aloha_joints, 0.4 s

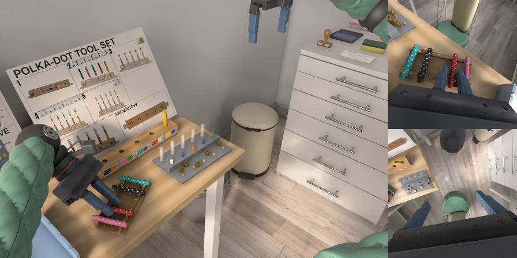R joints 94 35 -63 113 -75 115 -98, 636 -80 308, 0 0 -100, 0 -100 0, 110. L joints 80 70 -86 100 127 -105 -112, 620 442 27, -59 -40 -71, -56 83 0, 23. Torso joints 443. Camera 108 635 620, 61 -53 -59, -65 -76 1
[1.404, 1.227, -1.494, 1.753, 2.213, -1.828, -1.958, 0.21, 1.635, 0.602, -1.097, 1.971, -1.311, 2.012, -1.703, 1.00, 0.443]

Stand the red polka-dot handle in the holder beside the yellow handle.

[1.402, 1.228, -1.496, 1.754, 2.211, -1.824, -1.960, 0.00, 1.635, 0.602, -1.097, 1.971, -1.311, 2.012, -1.703, 1.00, 0.443]
